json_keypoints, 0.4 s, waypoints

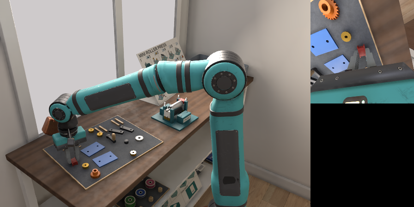R 653 125 31, 0 0 -100, 54 84 0, 20. Camera 32 795 740, 34 -81 -47, -92 -39 2
{"arm": {"points": [653.1, 125.4, 150.7, 641.8, 108.3, 30.7, 663.7, 142.2, 30.6]}}

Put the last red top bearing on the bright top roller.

{"arm": {"points": [642.3, 104.7, 185.4, 636.3, 95.8, 65.4, 647.1, 113.0, 65.3]}}
